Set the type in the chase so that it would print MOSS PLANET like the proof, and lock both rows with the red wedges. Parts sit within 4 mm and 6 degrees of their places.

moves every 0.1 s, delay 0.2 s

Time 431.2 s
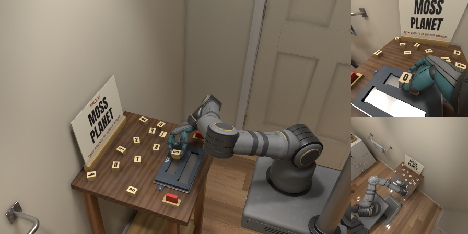C541 R501739476486573433408516535016t513519604i513558605m505537553e532674428

hold
hold
hold
hold
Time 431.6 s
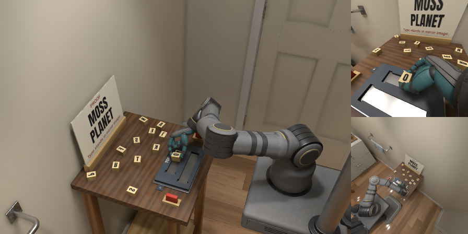C541 R501740476486573433408516536016t513519604i513558605m505537553e532675428

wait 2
R500501500
R501504500
R500505501501500500500
R499504501
R497503502501501501500
R499503501502501505500
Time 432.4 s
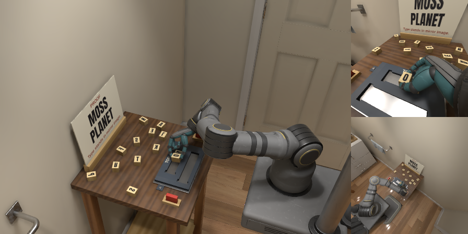C541 R501742476486573433408515536016t513519604i513558605m505537553e531675428

R502504501504500509500e499505499
R504504501504500511500
R504505501504500510500
R503504502
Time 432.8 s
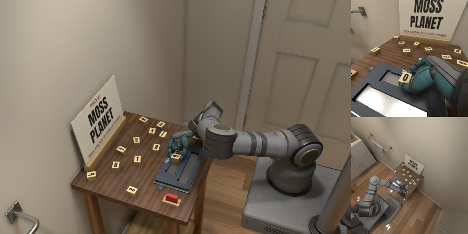C541 R501743477480574436407506536016t514518604i513557605m505537553e531677428

R502504502501500503500
hold
hold
hold
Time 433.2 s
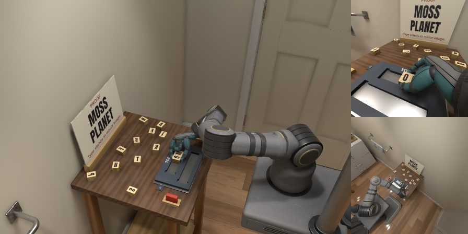C541 R502745477475574438407500537018t514518604i513558605m505537553e531677429

Rt500508498i500492498
R500499501t499500500i500499500
Rt500499500i500501500
Rt500499500i500502500
R500497500t500498500i500502500
R500493500t500497500i500502500
R499486499t500492500i500509500m500499504
R496482496m500499506
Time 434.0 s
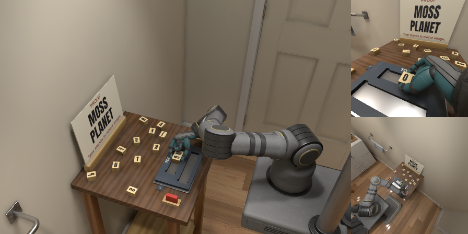C541 R502744477475574438407499537021t513515604i513561605m505537553e531677429

R486483488m500499507
R476487479500501500500t499498500m500500505e508490474
R464493467501502499500m500500504e512492465
R455497459e515492460
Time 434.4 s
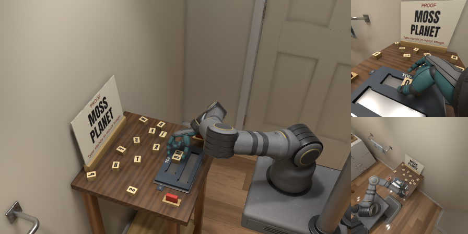C541 R499738475475574438407500537031t513509604i513569605m505536559e533672424

R450498455502502499500e516494464
R449499454502502500500e516495467
R451500456501503500500m500500501e514498473
R455501459501503500500e512501478
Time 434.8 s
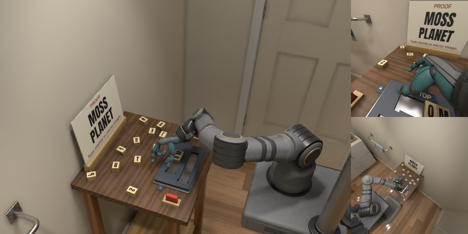C541 R480737458475576440408500539031t513509605i513569605m505536562e538670411

R465504468
R476508478501501500500i499501500
R488509489
R495507496
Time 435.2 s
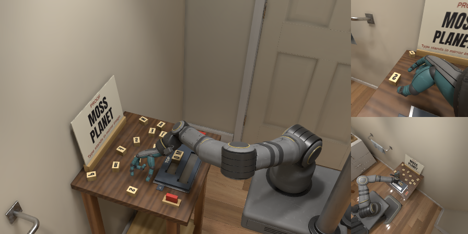C541 R467738446473577441409500542031t513509605i513569605m505536562e541671405

R499503500
hold
hold
hold
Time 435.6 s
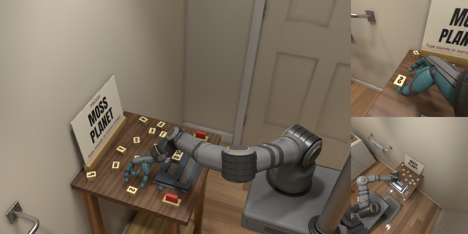C541 R465741444473577442409500542032t513509605i512570605m505536562e541672404

hold
R498507496t500505500i500495500
R496513492
R495515491t500505500i500495500
R496511493500501500500t500504500i500495500
R498507496t500504500i500495500
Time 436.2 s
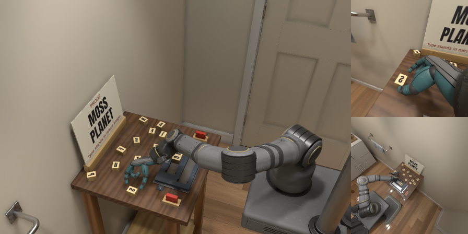C541 R464744442473577442409500542026t513512605i512566605m505536562e541674404

Rt500504500i500495500
Rt500504500i500495500
Rt500504500i500495500
Rt500504500i500495500
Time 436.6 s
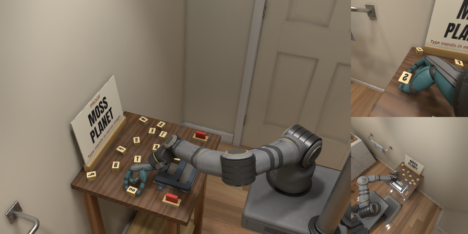C541 R463746441473577442409500542020t513516605i512561605m505536562e541675403

Rt500505499i501495499m500500499
Rt501511497i502489497m500500498
Rt501517496i502484495m500500497
Rt501516496
R500499501t501517496i502484496m500500497
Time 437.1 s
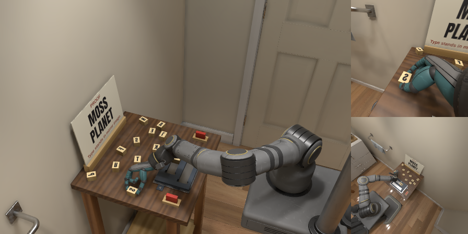C541 R463746441473577442409500542016t513518604i513558605m505536561e541675403

R500497501m500500497
R500493501
R502484502e503494498
R504477504m500500497
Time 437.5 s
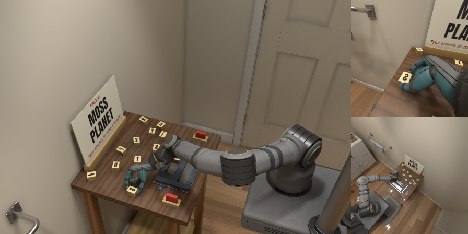C541 R463746441473577442409500542016t513519604i513558605m505536558e541674403

R512474510499499498500
R521476519499498497500
R533483530498498496500
R542491538498497495500i502484495m500501498e493493516
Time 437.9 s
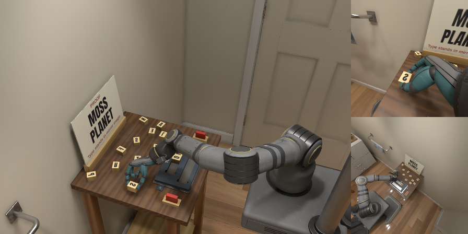C541 R466738443474577442409501542016t513519604i513558605m505536555e543669403

R548497543497497494500e488498522
R551499545497497494500e486501526
R550500544497497494500e485501530
R546500540498497494500e486504532
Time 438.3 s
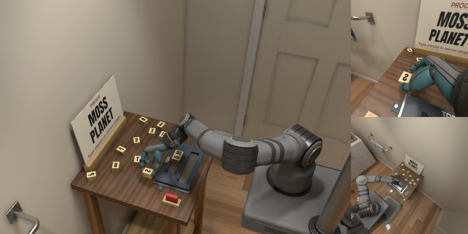C541 R481734456481577439408508539016t513519604i512557605m505537553e539667411

R535500531498497495500
R524501522
R512502512
R505505505500500499500
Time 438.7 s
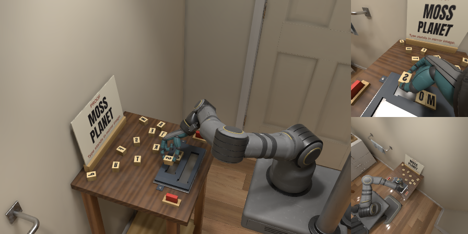C541 R497734469487576436408515536016t513519604i512557605m505537553e535668420

R501511501
R500515501
R500514501
R500509501
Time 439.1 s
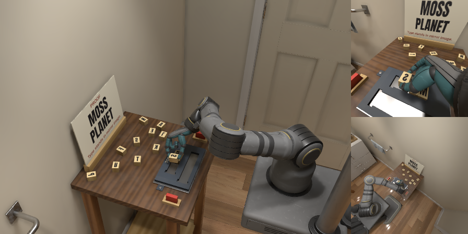C541 R499738471488576436408516535016t513519604i512557605m505537553e534669422

R500504500
hold
hold
R500500501
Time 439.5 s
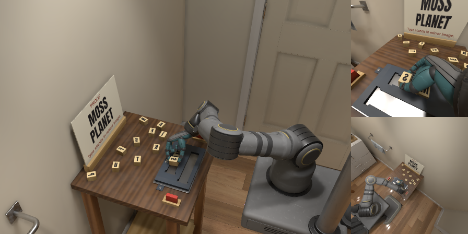C541 R499740471488576436408516535016t513519604i512557605m505537553e534670423

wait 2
R500501501
R501503501499500501500
R501505501
R499504502
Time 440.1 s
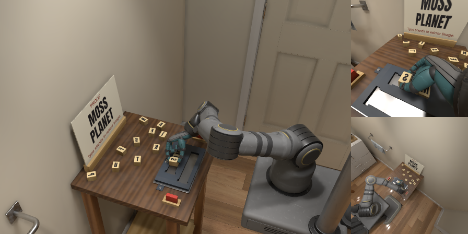C541 R499741471488576436408515535016t513519604i512557605m505537553e534670423

R498503502500500501500e498506501
R499503502502500505500
R502504501503501509500
R504505501504501511500
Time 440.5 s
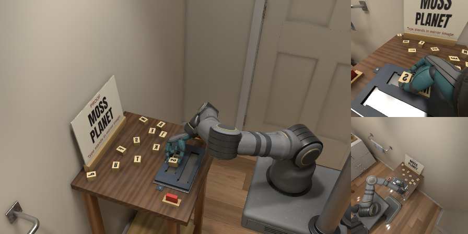C541 R499742471486576436407513535016t513518604i512557605m505537553e533672424

R504505501504500510500
R503504502502500507500
R502503502
hold
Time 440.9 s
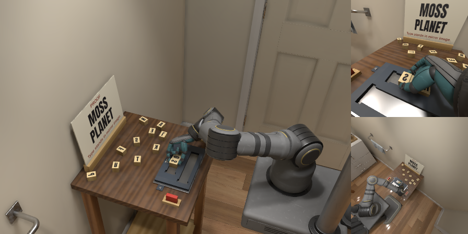C541 R500744472476576440407500536016t513518604i512557605m505537553e533673424

R500501501
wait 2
Rt500509498i501491498
R500500501t500501500i500499500
Rt500499500i500501500
R500499501t500499500i500502500
R500497501t500498500i500502500
R500494501t500498500i500503500
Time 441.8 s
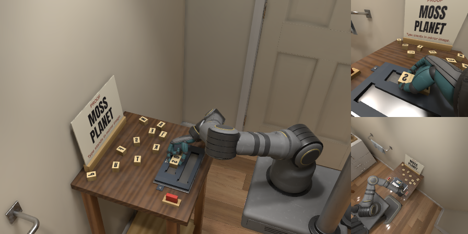C541 R500745472476576439407499536019t513516605i512559605m505537553e533673425

R499487502500501500500t500493500i500508500m500499503
R496482504500503500500t500493500i501509500m500499506
R489482511500511500500m500499507e505490492
R480487519500520500500e506490491
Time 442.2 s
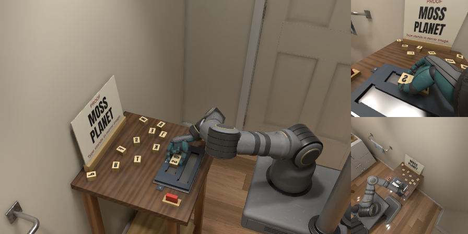C541 R499742472475576440407499537025t513513605i512564605m505537554e533670424

R470493528499530500500i500502500m500500504e506492489
R462497535499537500500e505495488
R457499539499542501500e505498486
R455500540500544501500m500501501e504500487
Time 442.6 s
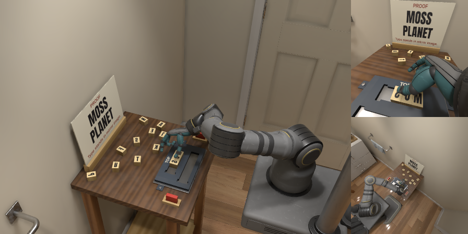C541 R489737482457576450424500565032t513509605i513570605m505536561e535667421

R456501538500543501500e502503492
R460502535500539501500
R469505527500531501500
R478508519500522501500
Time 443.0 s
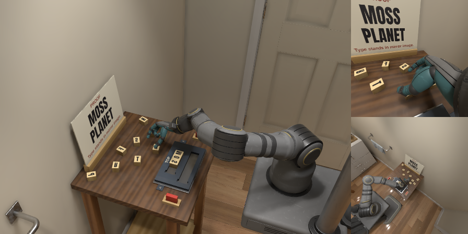C541 R475738495439575474462501592032t513508605i513570605m505537562e536668418

R488509511501512500500
R495507505
hold
hold
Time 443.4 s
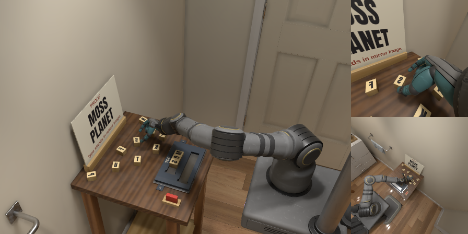C541 R467740502434575490486501599032t513508605i513570605m505537562e535669420

hold
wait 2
R495507500t500505500i500495500
R490514499
R488515499i500495500
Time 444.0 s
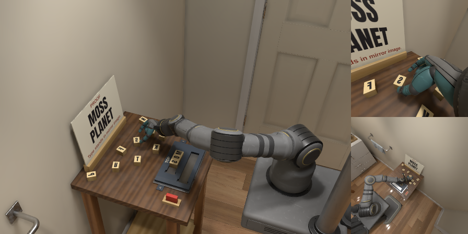C541 R467741502434575491486500599032t513508605i513570605m505537562e535670420

R491512499t500504500i500495500
Rt500504500i500495500
Ri500495500
Rt500504500i500495500
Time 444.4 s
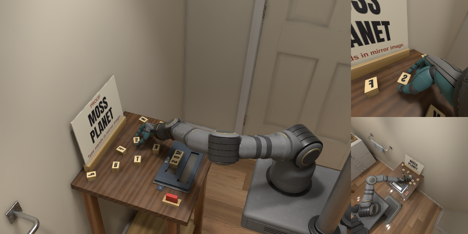C541 R463746502434575491486500599023t513514605i513563605m505537562e533674421

Rt500504500i500495500
Rt500505500i500494500
Rt499503499i500496499
Rt500509498i501490497m500500498
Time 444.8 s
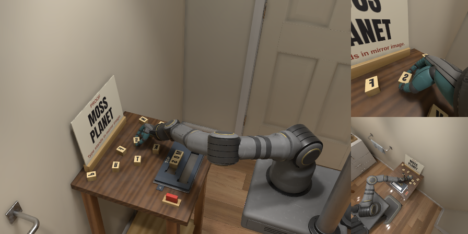C541 R463746502434575491486500599018t513517605i513559606m505537562e533675421

Rt501516496i502485495m500500497
Rt501517496i502485495
Rt501518496i502484496m500500497
R500497501m500500497
R500492501
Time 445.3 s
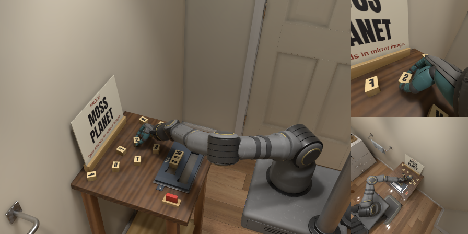C541 R463746502434575491486500599017t513518604i513557605m506537559e533674421

R501483500499502500500i503484495m500500497
R503475498499505500500
R507473492499513500500
R513477485499521500500t502517496m500500498
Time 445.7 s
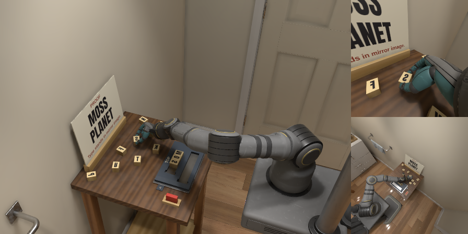C541 R463742501434575491488501599016t513518605i513557605m506537556e535669421

R518485477498532500500
R523493472497539500500
R526498468496544501500m500501498
R527500467496546501500e506487506
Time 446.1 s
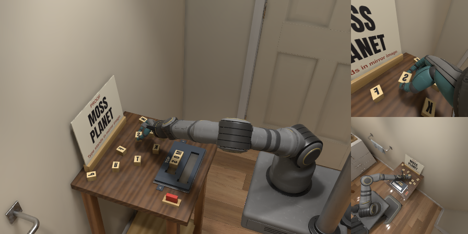C541 R468735496434574510517502599016t513518605i514557605m506537554e542655419

R526501467497547501500e499494514
R526500468497547501500e493500521
R525500468497547502500e489507523
R525500468497547502500e486512526
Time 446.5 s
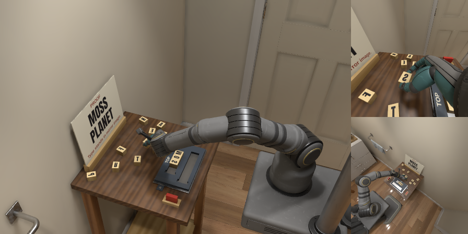C541 R478734485447574541567507574017t513518605i514557605m506538552e543652422

R525501469498547502500e485516528
R524501470499547503500e485518530
R524501472499546503500e487519529
R523500474499544503500e489517528
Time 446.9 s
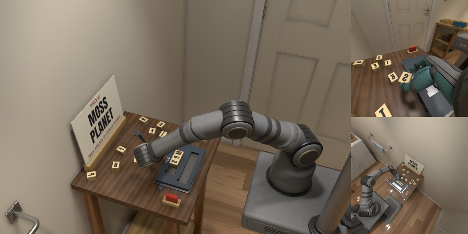C541 R487734474476574563596511524017t513518605i514557605m506538552e538656432

R519500479499537502500e493514524
R514501485500527501500e495510519
R508503492500516500500e497508513
R504505496e498506510
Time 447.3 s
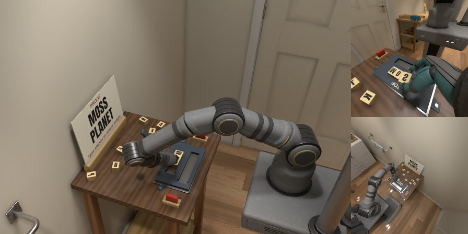C541 R496734465506574567595515474017t513518605i514557605m506538552e536661440

R502511499499503500500e497508509
R501515500e497509509
R500514501e497509506
R500510501
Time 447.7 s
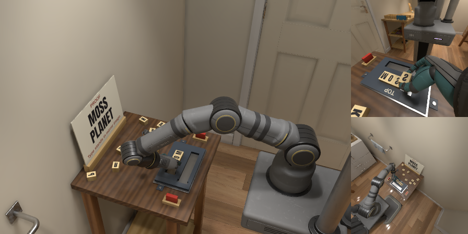C541 R497738463513574566592515465017t513518605i514557605m506538552e535664444

R500505501t503517495
hold
hold
hold
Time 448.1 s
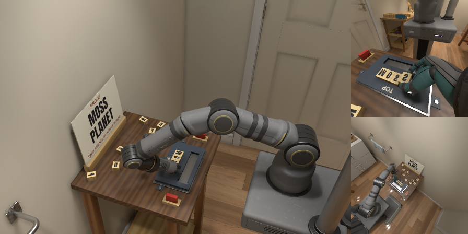C541 R497740463513574566592515464017t514518604i514557605m506538552e534666444

hold
R500501501
R500503501500500501500
R501505501499501501500
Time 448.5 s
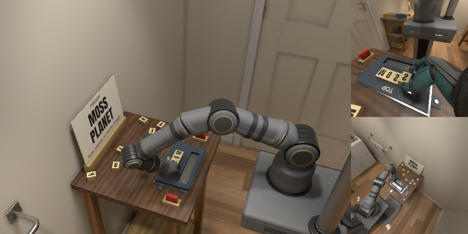C541 R497740463513574566592515464017t515518604i514557605m506538552e534666444

R502505501
R503504500
R502503500499500497500
R501503501497500493500
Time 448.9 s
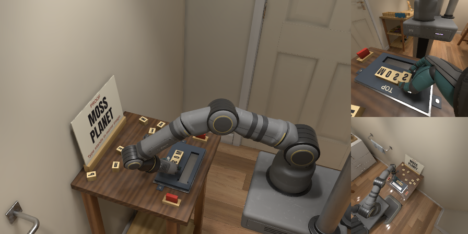C541 R498742463513575565592516464017t515518604i514557605m506538552e534666445

R498504503496500490500
R498505504496500489500
R498505504497500492500
R499504503
